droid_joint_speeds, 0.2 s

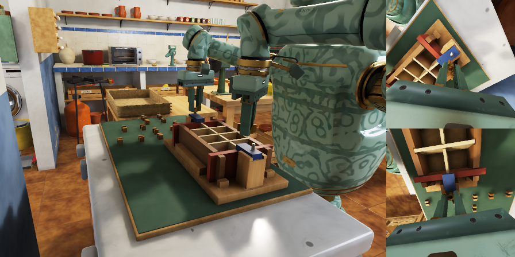R joints 121 37 -95 112 -110 110 -62, 457 -138 143, 0 1 -100, 98 19 0, 16. L joints 132 42 -103 115 146 -105 56, 443 164 168, 0 0 -100, 74 67 0, 16. Torso joints 234. Base. Camera 740 632 347, -32 -89 -32, -94 33 4

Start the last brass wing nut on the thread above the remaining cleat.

[0.00, 0.00, 0.00, 0.00, 0.00, 0.00, 0.00, 1.00, 0.13, 0.22, -0.08, 0.26, 0.02, 0.04, 0.30, 1.00, 0.000, 0.000, 0.000, 0.00]
